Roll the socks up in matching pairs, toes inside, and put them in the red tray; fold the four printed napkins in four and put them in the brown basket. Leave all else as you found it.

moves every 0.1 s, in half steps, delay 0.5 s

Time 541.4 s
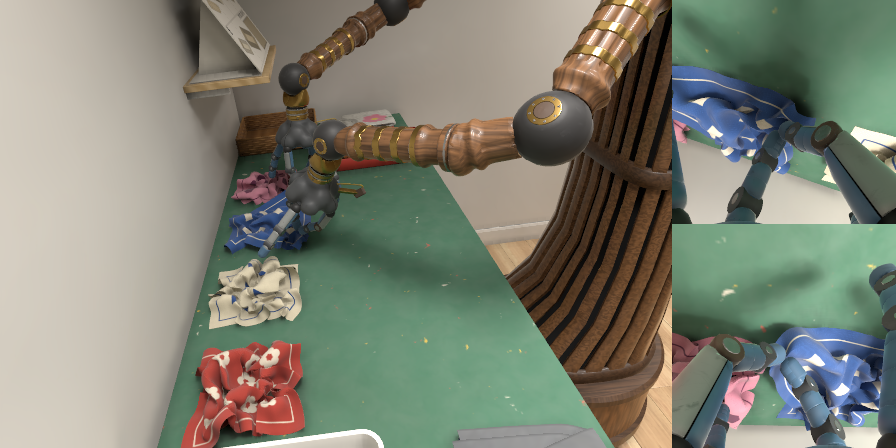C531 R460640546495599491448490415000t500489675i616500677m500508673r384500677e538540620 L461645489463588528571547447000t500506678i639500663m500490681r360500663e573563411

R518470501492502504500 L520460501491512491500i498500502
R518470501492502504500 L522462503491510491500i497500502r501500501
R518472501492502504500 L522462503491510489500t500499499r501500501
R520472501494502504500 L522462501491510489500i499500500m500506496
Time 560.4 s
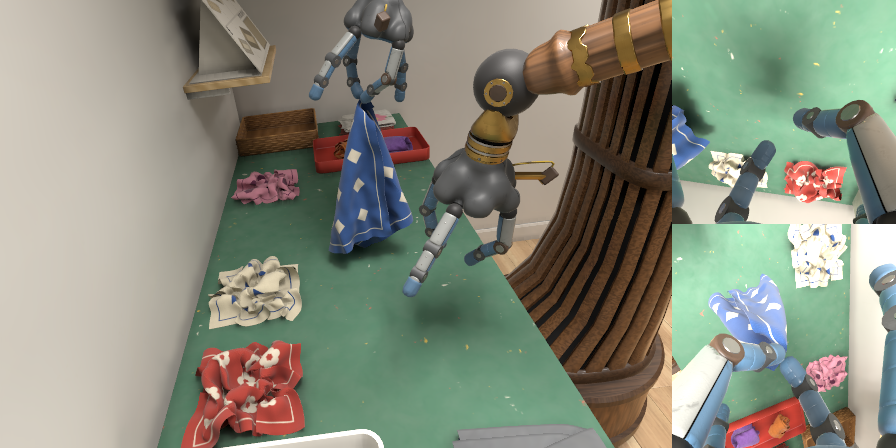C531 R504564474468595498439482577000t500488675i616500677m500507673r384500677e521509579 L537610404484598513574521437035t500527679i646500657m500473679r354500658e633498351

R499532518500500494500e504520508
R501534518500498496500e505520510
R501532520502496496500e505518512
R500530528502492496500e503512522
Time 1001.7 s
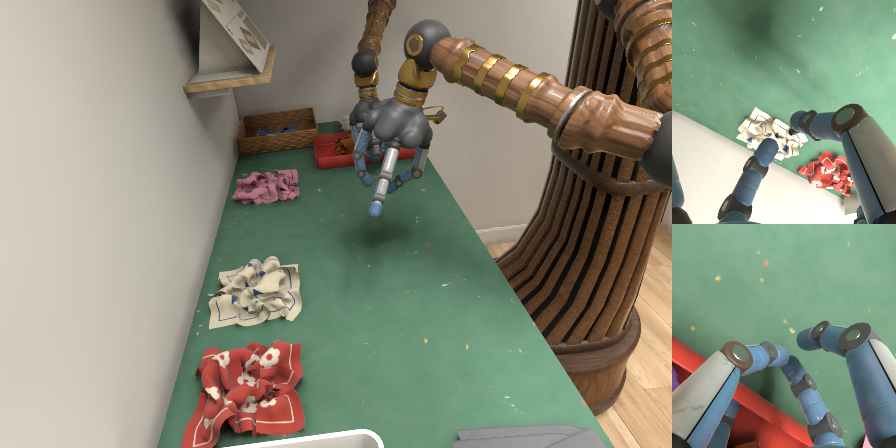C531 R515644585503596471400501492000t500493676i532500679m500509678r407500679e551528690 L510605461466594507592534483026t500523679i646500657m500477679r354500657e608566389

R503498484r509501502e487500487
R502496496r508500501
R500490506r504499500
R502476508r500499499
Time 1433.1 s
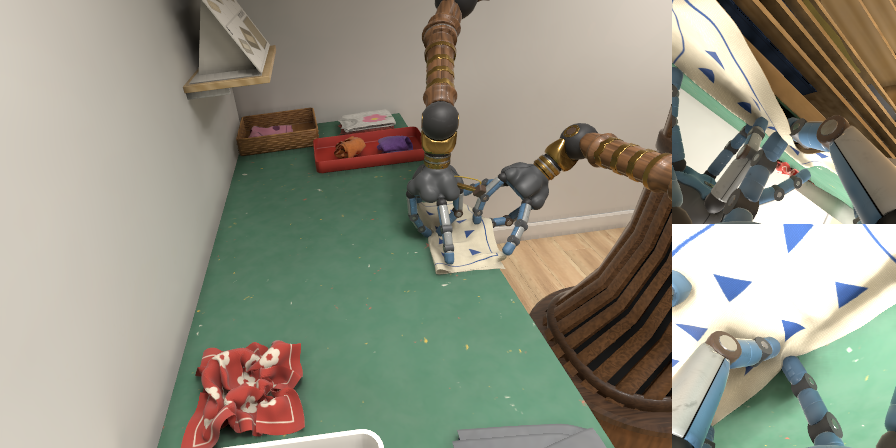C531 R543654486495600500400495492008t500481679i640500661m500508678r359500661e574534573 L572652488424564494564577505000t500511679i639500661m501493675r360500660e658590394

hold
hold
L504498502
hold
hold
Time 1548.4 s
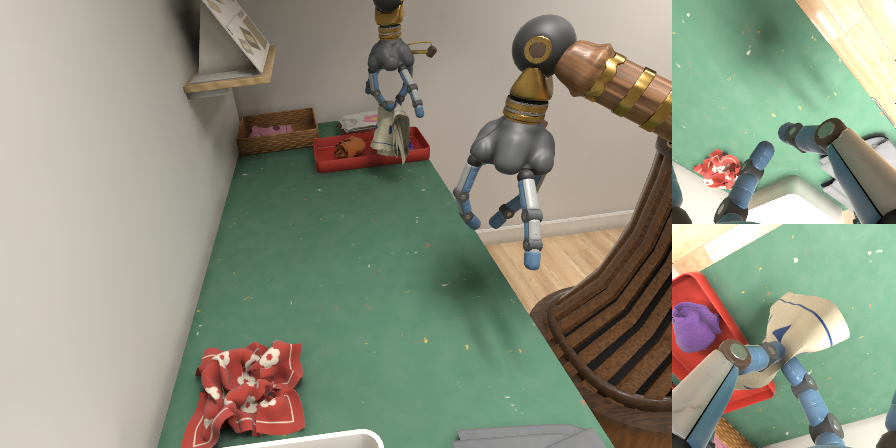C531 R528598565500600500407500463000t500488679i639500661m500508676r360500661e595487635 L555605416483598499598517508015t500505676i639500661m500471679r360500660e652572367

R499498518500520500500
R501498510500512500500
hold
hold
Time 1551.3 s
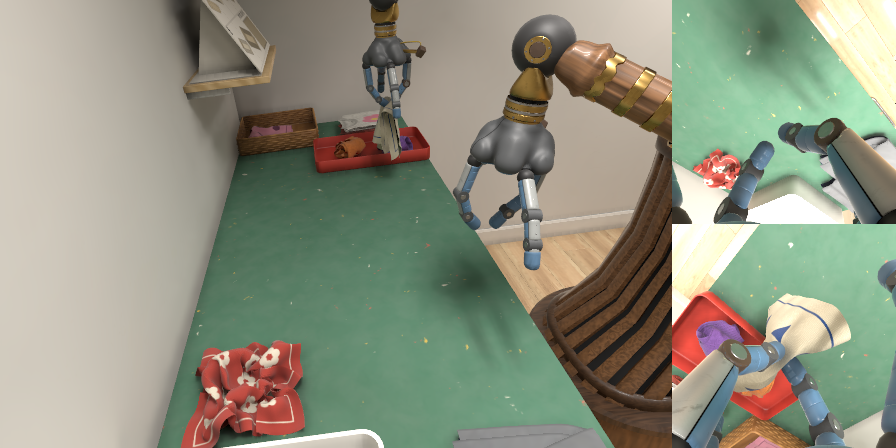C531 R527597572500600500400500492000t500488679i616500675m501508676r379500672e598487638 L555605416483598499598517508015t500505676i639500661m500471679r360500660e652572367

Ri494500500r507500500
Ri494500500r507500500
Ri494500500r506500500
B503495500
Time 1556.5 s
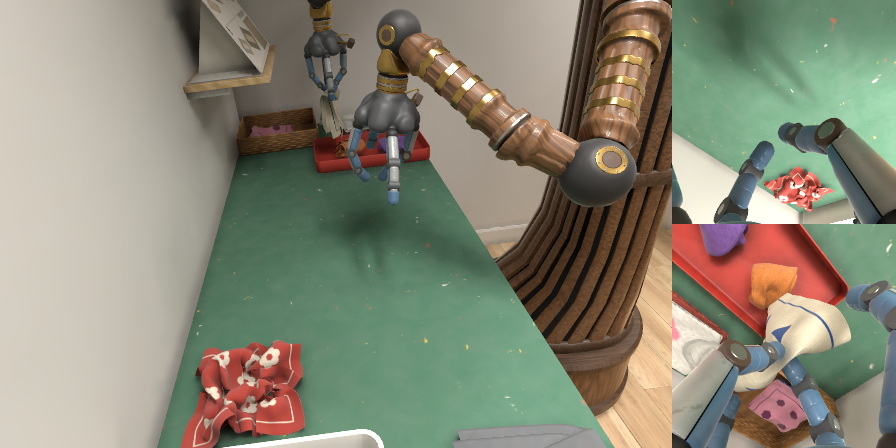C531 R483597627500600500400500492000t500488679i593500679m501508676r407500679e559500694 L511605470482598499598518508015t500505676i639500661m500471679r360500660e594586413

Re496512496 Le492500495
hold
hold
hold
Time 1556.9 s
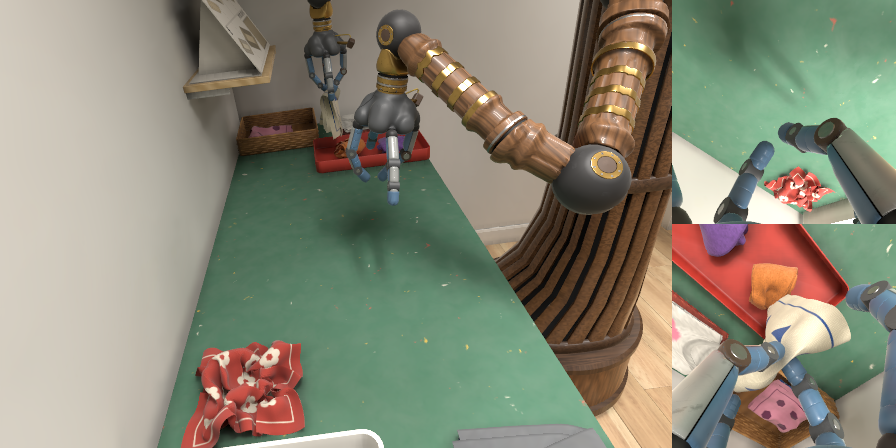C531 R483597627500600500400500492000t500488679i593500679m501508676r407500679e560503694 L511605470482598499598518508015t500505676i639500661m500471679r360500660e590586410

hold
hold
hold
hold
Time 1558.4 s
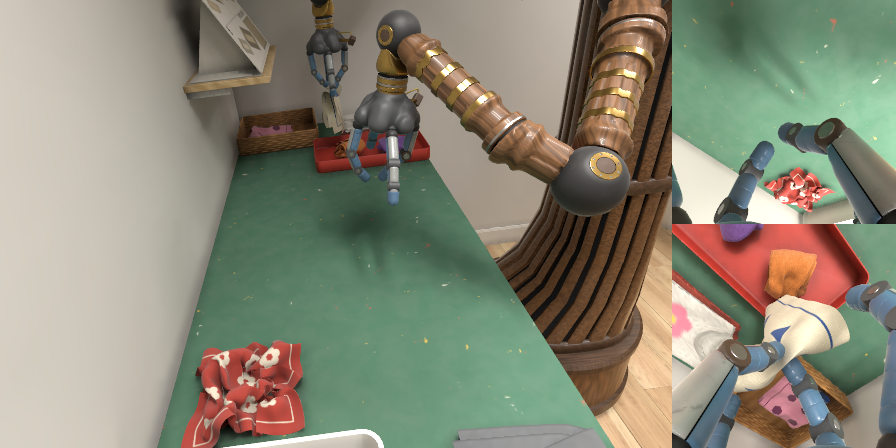C531 R484597641500600499400500492000t500488679i593500679m501508676r407500679e569504701 L511605470483598499598517508015t500505676i639500661m500471679r360500660e590587409

R499498550e511502507
R499498550
R499498550
R501498548
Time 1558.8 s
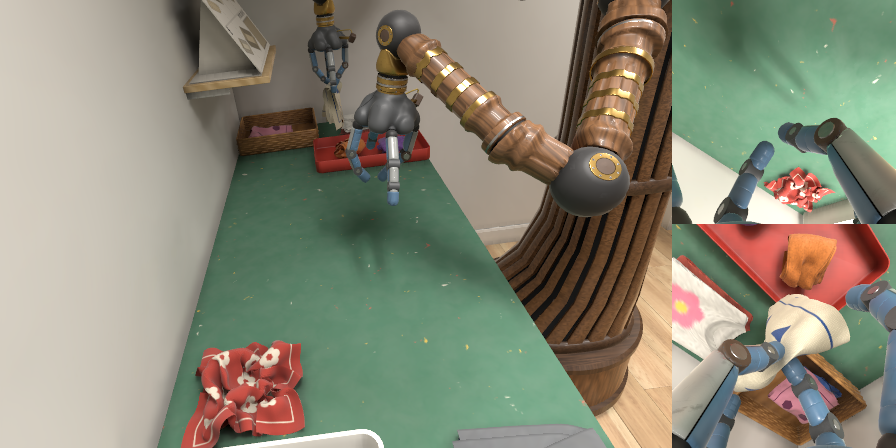C531 R485598652500600499400500492000t500488679i593500679m501508676r407500679e574505705 L511605470483598499598517508015t500505676i639500661m500471679r360500660e590586409

R501500550
R499504550502500504500e513510509
R499510546500500506500e515506509
R499512546500500506500
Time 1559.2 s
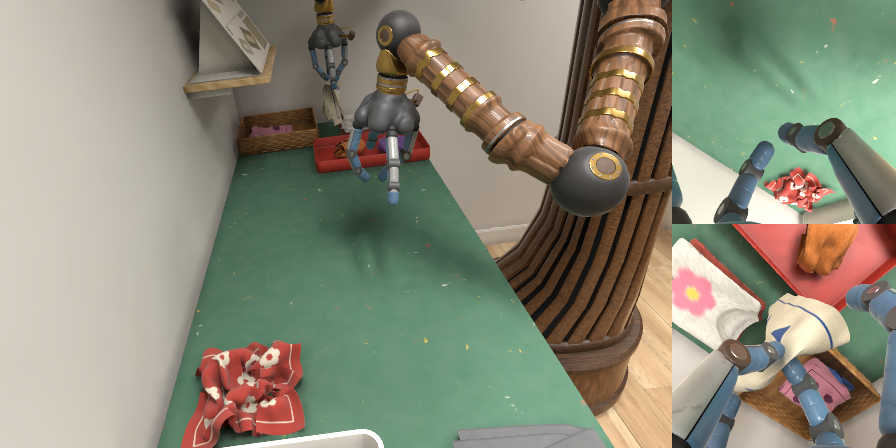C531 R485597663500600499400500492000t500488679i593500679m501508676r407500679e578506707 L511605470483598499598517508015t500505676i639500661m500471679r360500660e590586409

R499514548500500506500
R499514548501500508500
R497514546501500508500
R492524525501500508500e504522506
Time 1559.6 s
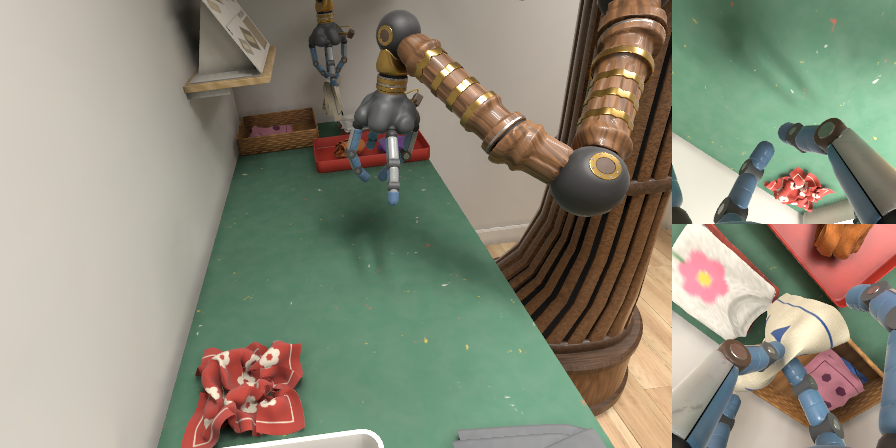C531 R484598674499600500400499492000t500488679i593500679m501508676r407500679e583508710 L511605470483598499598517508015t500505676i639500661m500471679r360500660e590586409

R484538505501500508500e492526501
R480542495501500510500e488530499
R478540493499500510500e488534499
R474528496499500508500e480524493
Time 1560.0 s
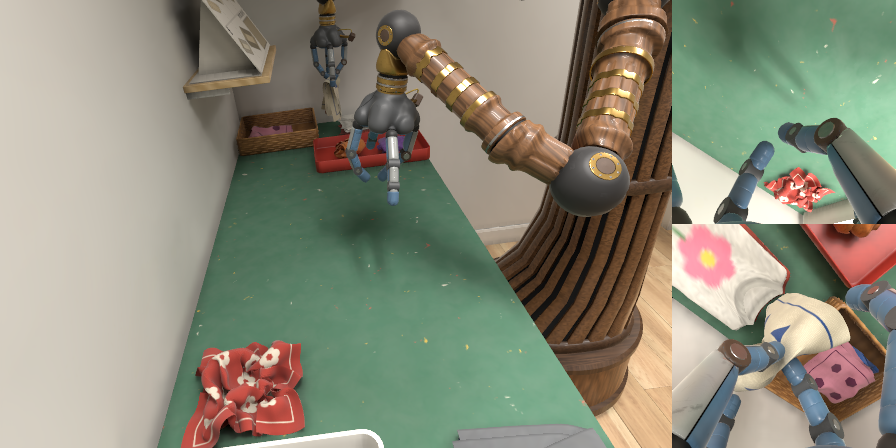C531 R483602685494600500401494492000t500488679i593500679m501508676r407500679e587512713 L511605470483598499598517508015t500505676i639500661m500471679r360500660e590586409

R468516496500500506500e471518488
R463510492
R461510493500500504500
R461510493500500506500
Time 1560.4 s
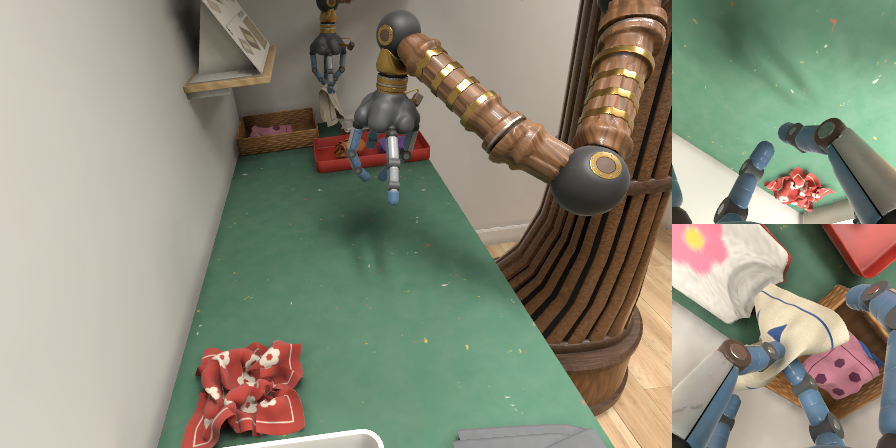C531 R479611687488599499401488492000t500488679i593500679m501508676r407500679e586518713 L511605470483598499598517508015t500505676i639500661m500471679r360500660e590586409

R464510494500502506500
R464510494500500506500
R464510496e467514480
R464512494500500504500e464512478
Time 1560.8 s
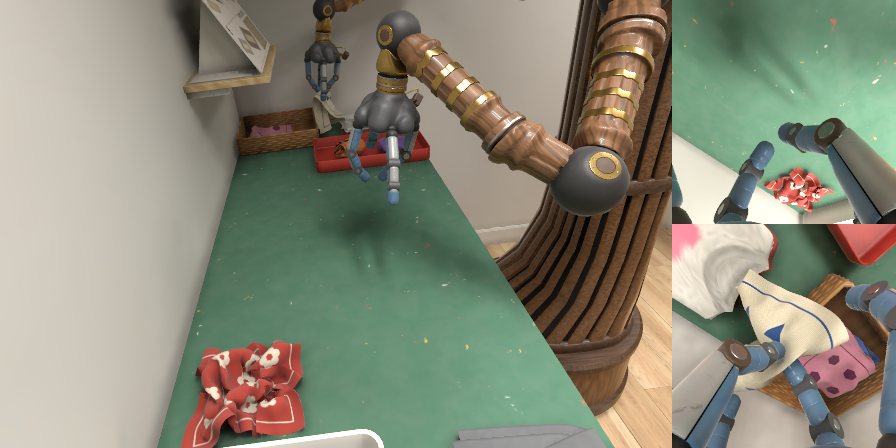C531 R471615687485599498402485492000t500488679i593500679m501508676r407500679e580522711 L511605470483598499598517508015t500505676i639500661m500471679r360500660e589586409

R462510495500502506500
R464510494500500506500
R466510496500500506500
R468510494500500506500
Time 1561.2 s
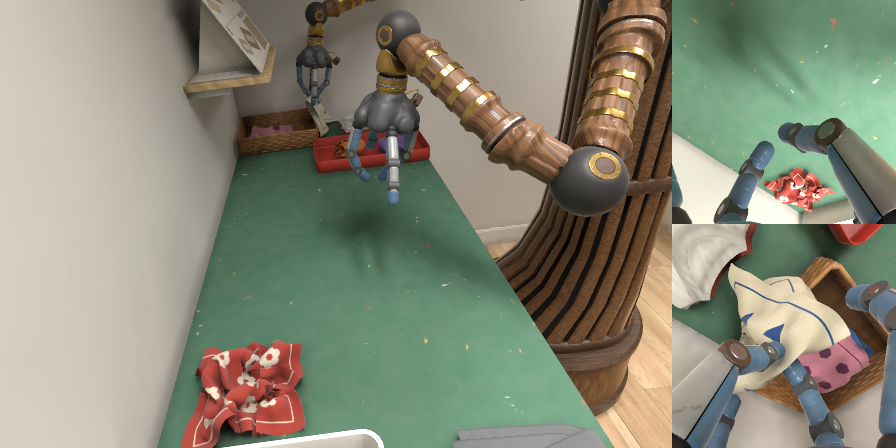C531 R462618686482598498402482492000t500488679i593500679m501508676r407500679e574526708 L511605470483598499598517508015t500505676i639500661m500471679r360500660e590586409

R468510494500500506500
R468510494500500506500
R468512496500500506500e472514478
R468512496500500506500
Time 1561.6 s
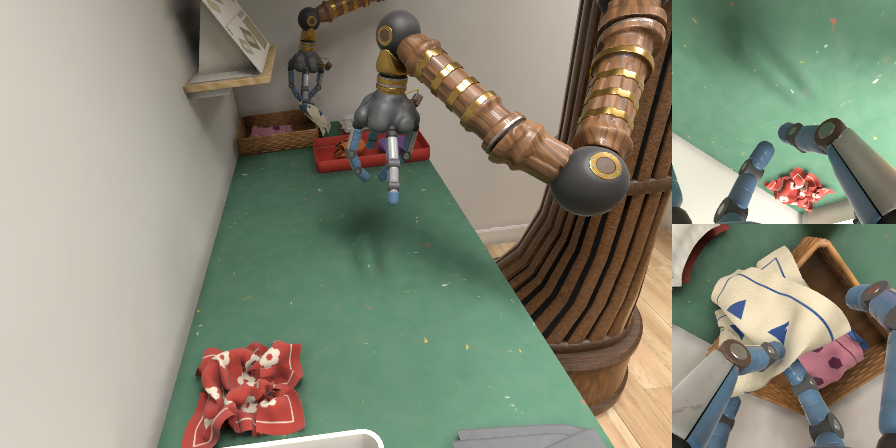C531 R453621685479598498403479492000t500488679i593500679m501508676r407500679e568529704 L511605470483598499598517508015t500505676i639500661m500471679r360500660e590586409

R468510494500500506500
R468510496500500506500
R470508496500500506500
R484504497
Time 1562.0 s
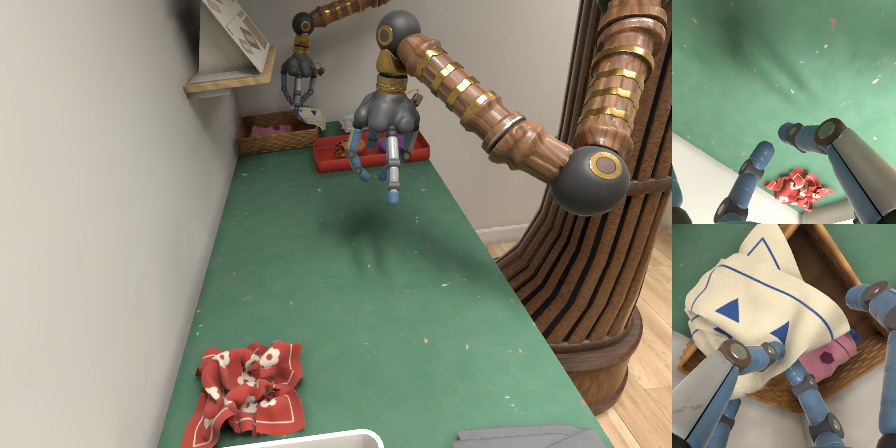C531 R445624684476597497403475492000t500488679i593500679m501508676r407500679e563533700 L511605470483598499598517508015t500505676i639500661m500471679r360500660e590586409

hold
R502496500
hold
hold
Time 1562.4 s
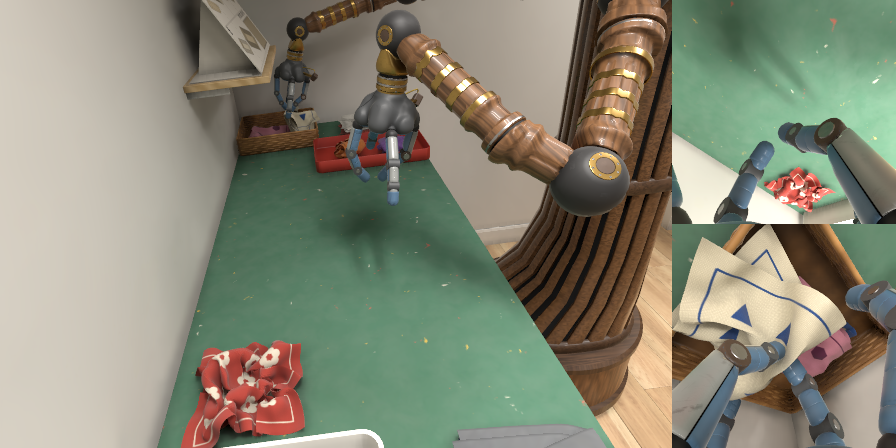C531 R437627684472596497404472492000t500488679i593500679m501508676r407500679e559537696 L511605470483598499598517508015t500505676i639500661m500471679r360500660e590586409

hold
hold
hold
hold
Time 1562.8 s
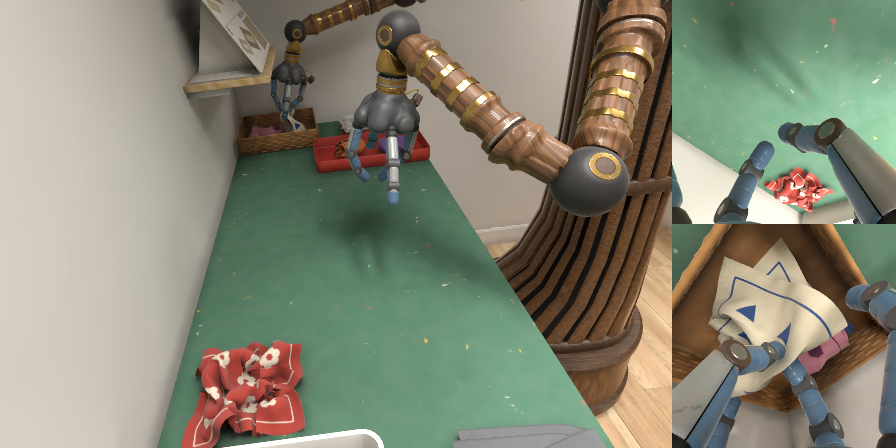C531 R436628684471596497405471492000t500488679i593500679m501508676r407500679e558537696 L511605470483598499598517508015t500505676i639500661m500471679r360500660e590586409

R492502497500500502500
R480510495
R476512496500500502500
R476512496500500504500
R476510496e476512472
R476510496500502504500e472512470
R476510496500502504500e476516470
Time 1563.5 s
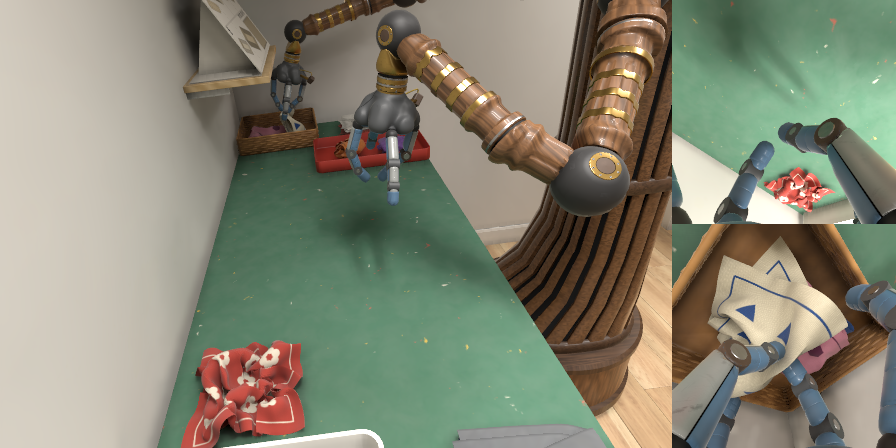C531 R434628683470595497405470492000t500488679i593500679m501508676r407500679e556539694 L511605470483598499598517508015t500505676i639500661m500471679r360500660e590586409

R476512496500500504500e474520468
R476510496
R478512497500500504500
R480510497
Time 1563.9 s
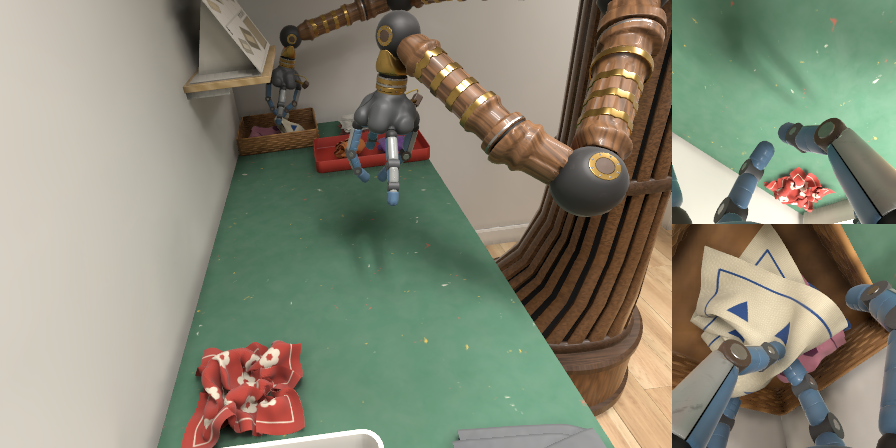C531 R428632683469595497405469492000t500488679i593500679m501508676r407500679e552541689 L511605470483598499598517508015t500505676i639500661m500471679r360500660e590587409

R484510497500500504500
R486512495500500506500
R486512497
R484510497500500504500
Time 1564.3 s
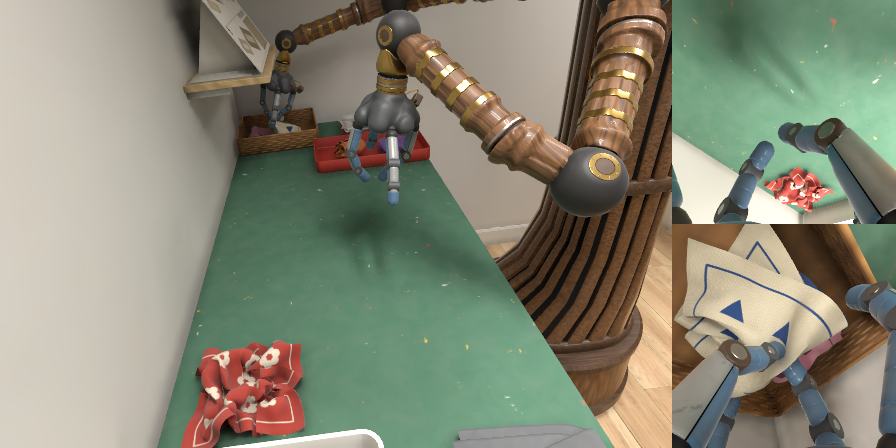C531 R422635682467594497406467492000t500488679i593500679m501508676r407500679e547545683 L511605470483598499598517508015t500505676i639500661m500471679r360500660e589587409

R484510497500500504500
R486512497500500504500
R486512497500500506500
R488510499
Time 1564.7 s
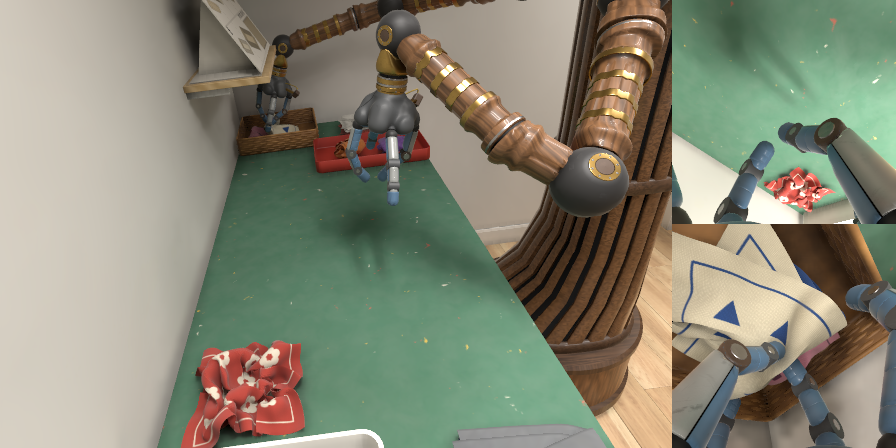C531 R418638682464593497407464492000t500488679i593500679m501508676r407500679e544548679 L511605470483598499598517508015t500505676i639500661m500471679r360500660e589587409

R492510497
R494510496500502504500
R494510498
R498504498
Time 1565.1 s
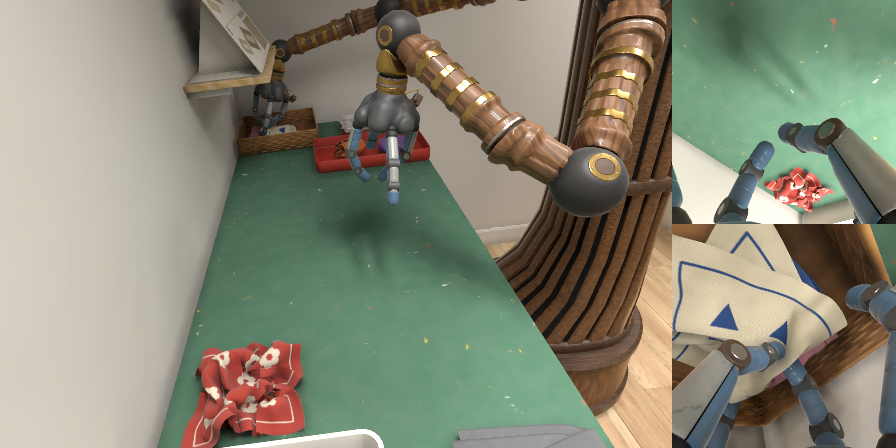C531 R413641682462593496408462492000t500488679i593500679m501508676r407500679e542551674 L511605470483598499598517508015t500505676i639500661m500471679r360500660e590587409

hold
R504496500
hold
Rt500500499m499508501
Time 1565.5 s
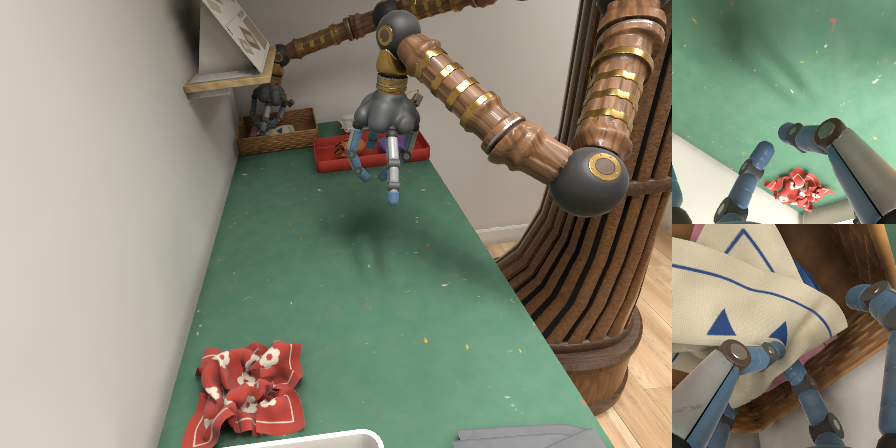C531 R411644682460592496409460493000t500488679i593500679m501508676r407500679e540554670 L511605470483598499598517508015t500505676i639500661m500471679r360500660e589587409

Rm499507501
Rt500499500m499507501
Rm500507500
Rm500507500
Rm500507500
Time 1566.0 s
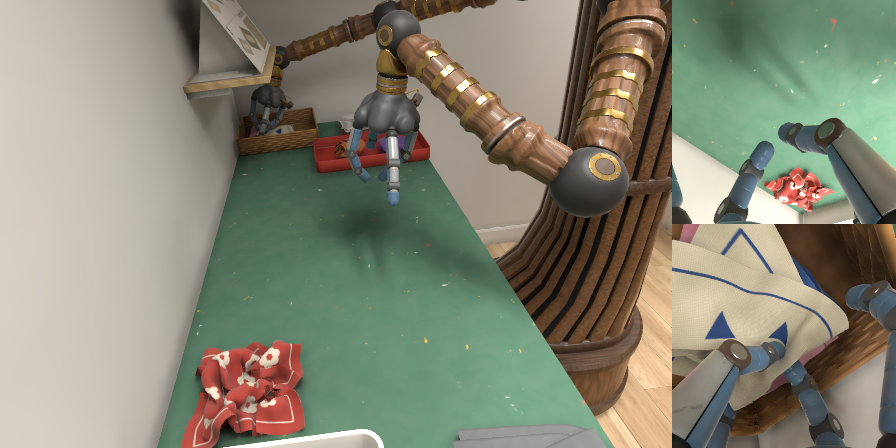C531 R410645681460591497409459493001t500488679i593500679m501508676r407500679e539554669 L511605470483598499598517508015t500505676i639500661m500471679r360500660e590587409

Rm500509501
Rm500510502
Rm500511503
Rm500509502
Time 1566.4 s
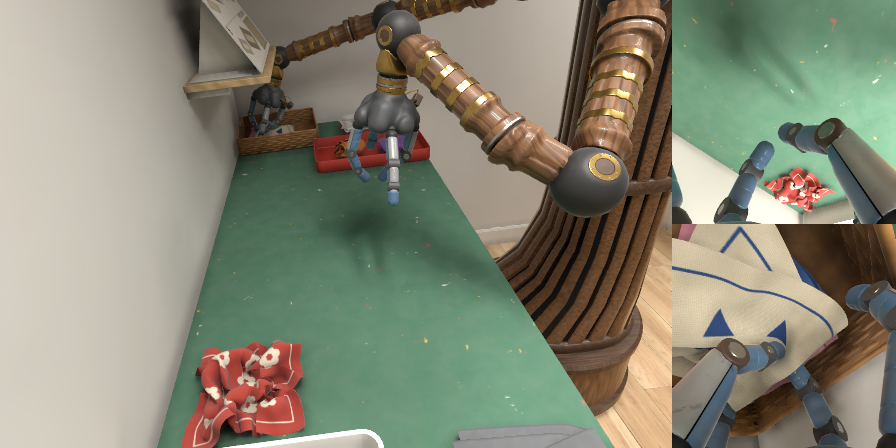C531 R410645681460591497409459493010t500488679i593500679m500517676r407500679e539554669 L511605470483598499598517508015t500505676i639500661m500471679r360500660e590587409

hold
hold
hold
hold
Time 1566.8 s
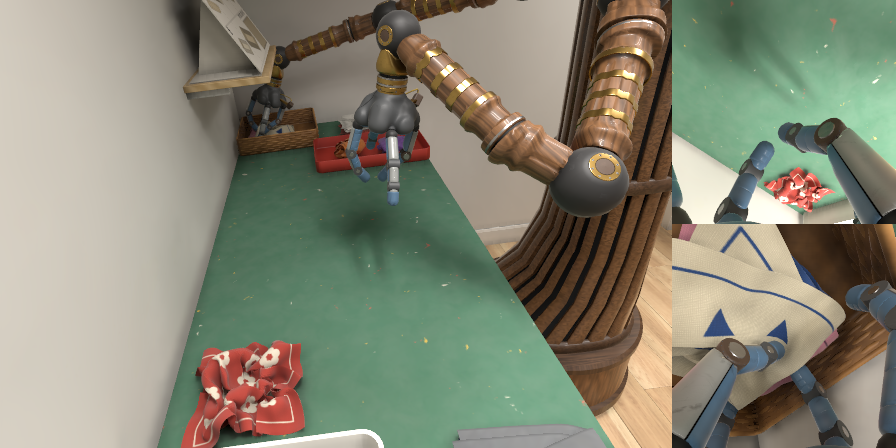C531 R410645681460591497409459493021t500487679i593500679m500528677r407500679e539554670 L511605470483598499598517508015t500505676i639500661m500471679r360500660e590587409

hold
R506496498
R506494496
hold
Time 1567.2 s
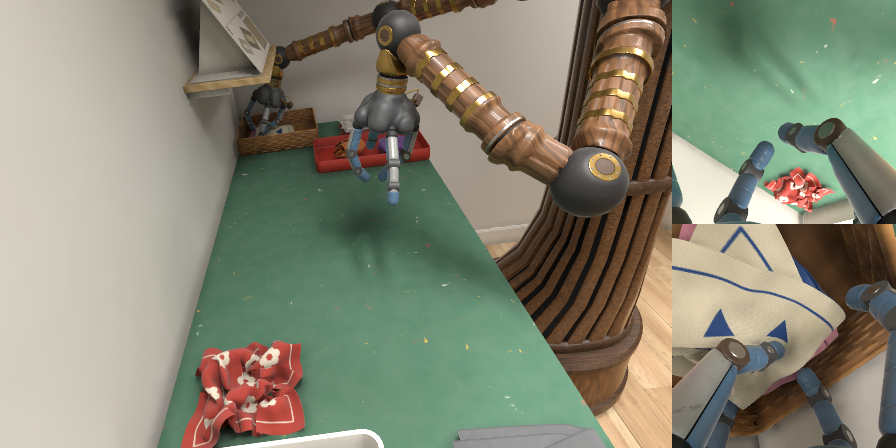C531 R410645681460591497409459493028t500487679i593500679m500535679r407500679e539554670 L511605470483598499598517508015t500505676i639500661m500471679r360500660e590587409

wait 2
R498498498
R494498498
R492498497
R494496496
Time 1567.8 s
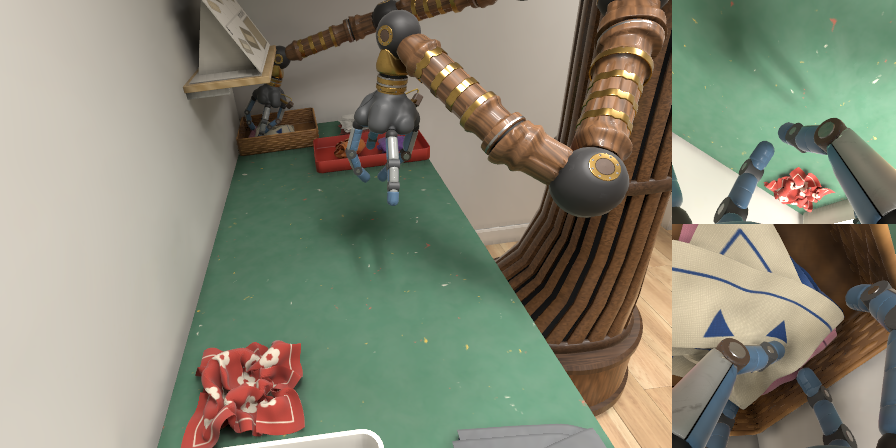C531 R410644681460591497409459493028t500487679i593500679m500535679r407500679e540554670 L511605470483598499598517508015t500505676i639500661m500471679r360500660e590587409

R502486496
R508476497
R512472501
R514472499
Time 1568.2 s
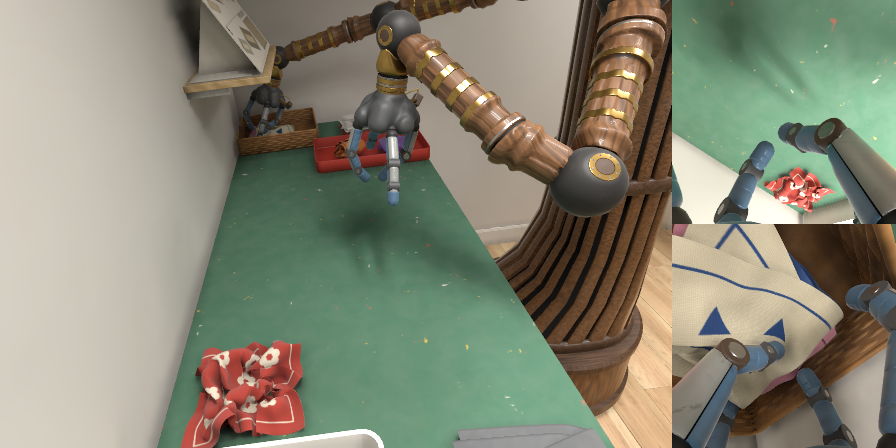C531 R408645681460591496409459493028t500487679i593500679m500535679r407500679e537555665 L511605470483598499598517508015t500505676i639500661m500471679r360500660e589587409

R512472499e503482510
R512472499
R520468499500498498500
R528464500500498496500
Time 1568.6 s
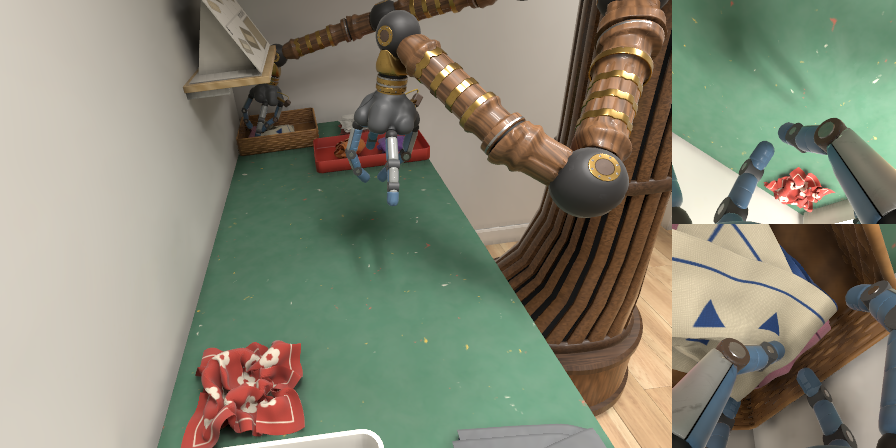C531 R408641681460591497409459493028t500487679i593500679m500535679r407500679e538553668 L511605470483598499598517508015t500505676i639500661m500471679r360500660e590587409

R532462502500500494500
R532460504500500494500
R532462502500500494500
R532462502500500494500
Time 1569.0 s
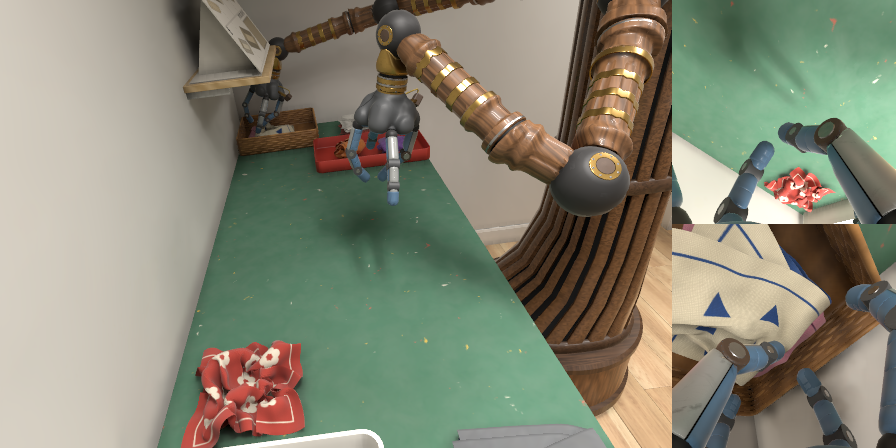C531 R411635681460592497409460493028t500487679i593500679m500535679r407500679e541548675 L511605470483598499598517508015t500505676i639500661m500471679r360500660e590586409

R532464502500500494500e505472514
R530464500500500494500
R530460502500500494500
R530464500500498494500
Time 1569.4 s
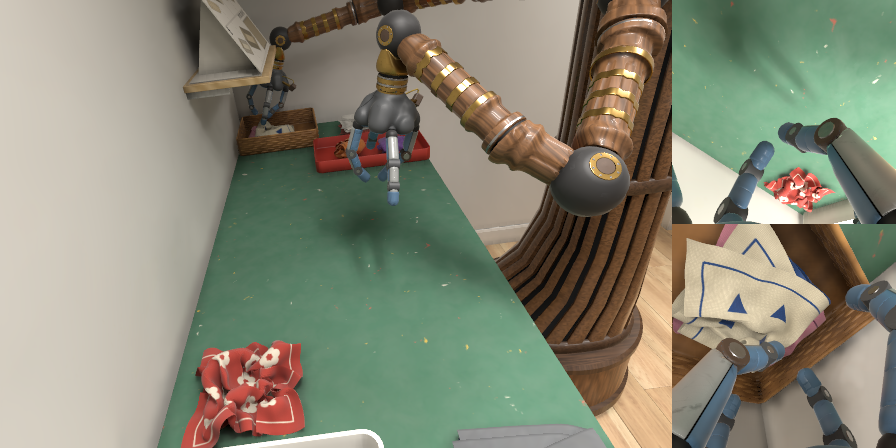C531 R417627682463593497407463493028t500487679i593500679m500535679r407500679e546542683 L511605470483598499598517508015t500505676i639500661m500471679r360500660e590586409

R520478501
R506492500500500498500
hold
hold
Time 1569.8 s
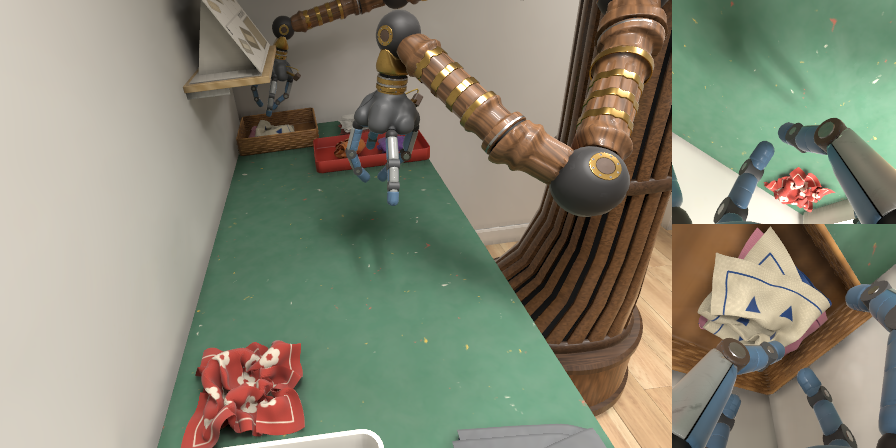C531 R424620682467594497406467493028t500487679i593500679m500535679r407500679e551535688 L511605470483598499598517508015t500505676i639500661m500471679r360500660e590586409

hold
R504496498
R504496498t500524483i482500502m500508499r518500502
Rt500529477
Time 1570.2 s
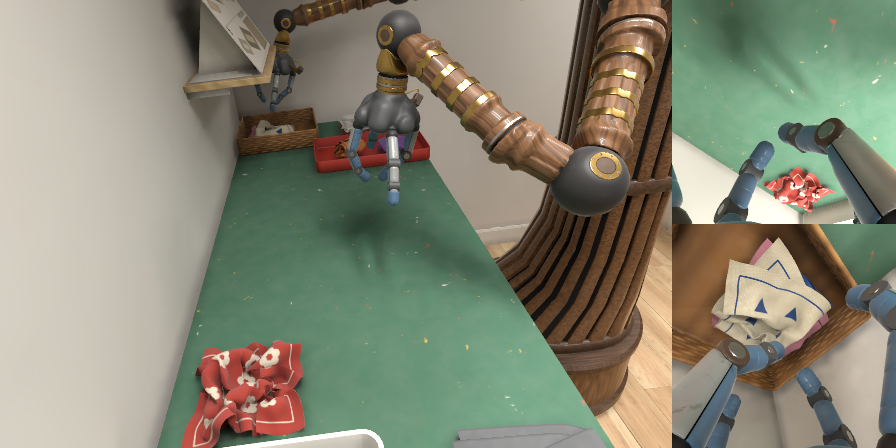C531 R426617683469595497405469492028t500487679i593500679m500535679r407500679e552533689 L511605470483598499598517508015t500505676i639500661m500471679r360500660e590586409

Rt500526478i482500501m500509500r518500501
Rt500514487i484500500m500511501r516500500
Ri486500500m500512501r515500500
Rt500504493i487500501m500512500r513500500
Rt500501496i488500500m500512500r512500500
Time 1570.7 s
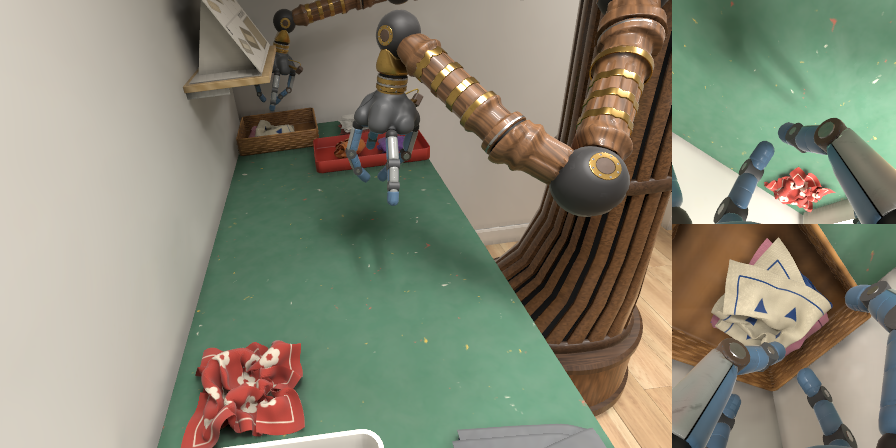C531 R426617683469595497405469492017t500501670i584500680m500538678r416500680e552533689 L511605470483598499598517508015t500505676i639500661m500471679r360500660e590586409

Rt500500497i488500500m500512500r512500500
Rt500500497i488500499r511500500
Rt500501496i488500499r511500500
Rt500502496i488500499r512500499
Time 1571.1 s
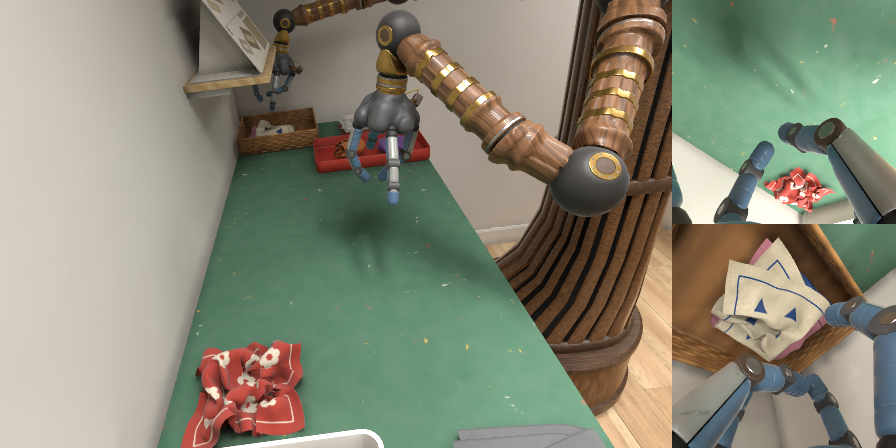C531 R426617682469595497405469492010t500522652i565500681m500551679r435500681e551533689 L511605470483598499598517508015t500505676i639500661m500471679r360500660e590586409

Rt500501498i489500499r512500499
Ri490500499r511500498
Rt500500501
hold
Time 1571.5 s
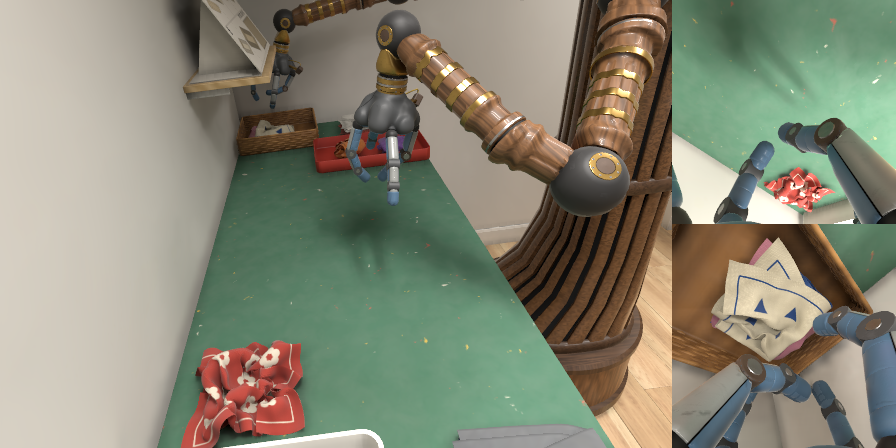C531 R426617682469595497405469492021t500523647i550500681m500563679r449500681e552533689 L511605470483598499598517508015t500505676i639500661m500471679r360500660e590586409

Rt500499502
Rt500499503
R500498498
hold
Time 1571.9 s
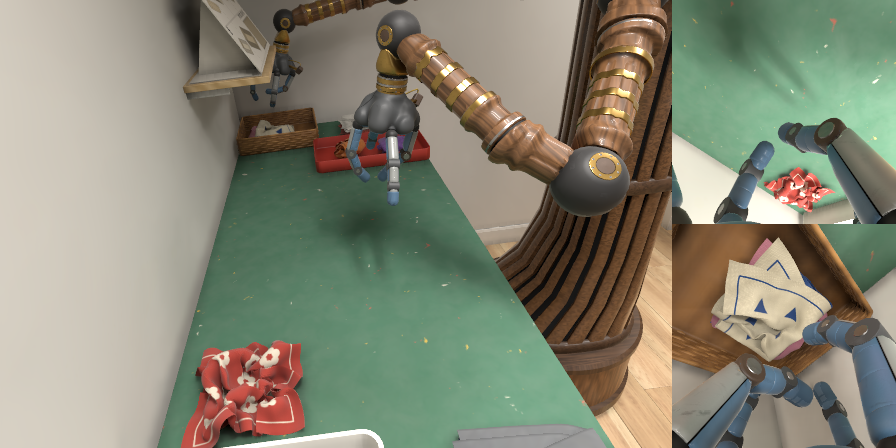C531 R426617682469595497405469492021t500524644i537500679m500564679r463500679e552533689 L511605470483598499598517508015t500505676i639500661m500471679r360500660e590586409

hold
R508510503500500498500
R513524509
R515532511500500498500
R515532511502500496500
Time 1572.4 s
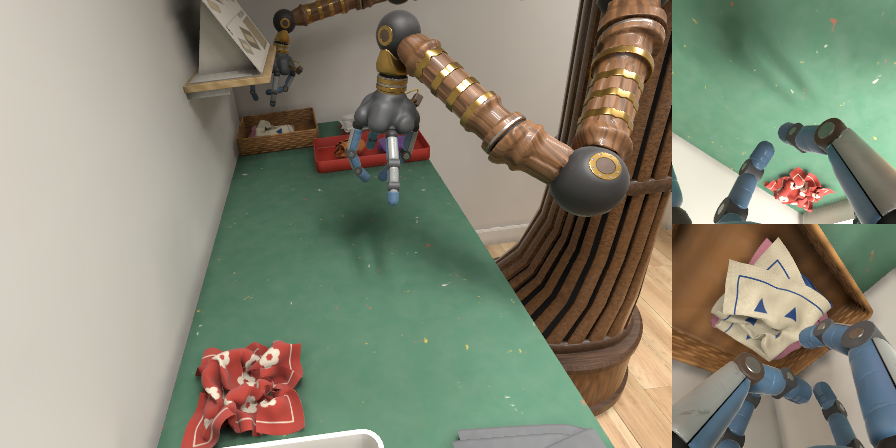C531 R426617682469595497405469492022t500523648i535500679m500564679r465500679e551534689 L511605470483598499598517508015t500505676i639500661m500471679r360500660e590586409

R513530511
R513528509500500498500e495514492
R515530509500500498500
R513528511502500498500
